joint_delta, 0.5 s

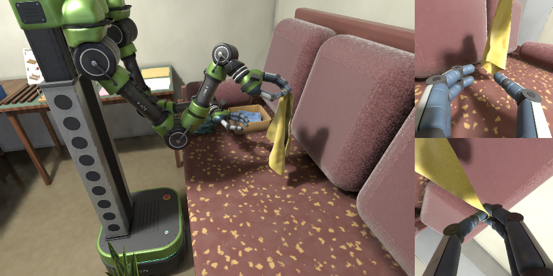R joints -2 28 124 -39 -110 -41, 672 -294 1115, 94 -19 -30, 35 66 66, 0, tips 0 -4 146, 12 6 148, -12 3 147. L joints -21 4 98 79 -64 20, 577 -125 897, 73 -68 -11, -68 -73 0, 34, tips 0 26 145, 12 -25 147, -12 -25 146. Torso joints 519. Base. Camera 322 -1043 1454, 9 83 -55, 99 -14 -5

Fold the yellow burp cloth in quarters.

R581492528685529384500t500514493i500486493m500489495 L510516482519435486501t500500500i500499500m500500500 B500500500
